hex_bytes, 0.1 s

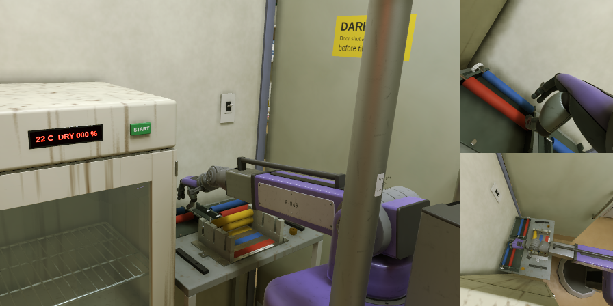R -135 552 1332, -21 92 32, -60 -38 70, 36, tips 15 22 122, 24 73 123, 6 73 123, -8 32 78, -18 33 70. Base. Camera 652, 1 26 96, 100 -5 0

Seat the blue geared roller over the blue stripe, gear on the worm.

8948CD86B8848148029BA800800800800800800800800800800800800800800800800800800
